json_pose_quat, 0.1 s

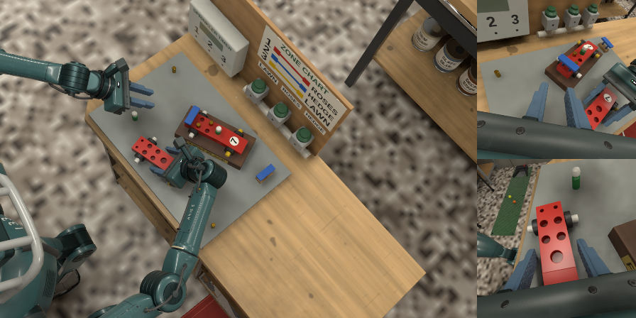R 487 154 39, -35 63 -69, 88 47 -2, 62. L 510 285 158, 74 -29 -61, -36 -93 0, 27. Base. Camera 299 -289 1420, 26 24 -94, 88 -46 12
{"right": {"position": [0.487, 0.154, 0.039], "rotation": [0.342, -0.475, -0.787, -0.196], "gripper": 0.062}, "left": {"position": [0.510, 0.285, 0.158], "rotation": [0.082, 0.883, -0.166, 0.432], "gripper": 0.027}, "base": [0.000, 0.000, 0.000]}

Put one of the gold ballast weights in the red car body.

{"right": {"position": [0.489, 0.151, 0.054]}, "left": {"position": [0.534, 0.325, 0.133], "rotation": [0.075, 0.882, -0.155, 0.438]}}
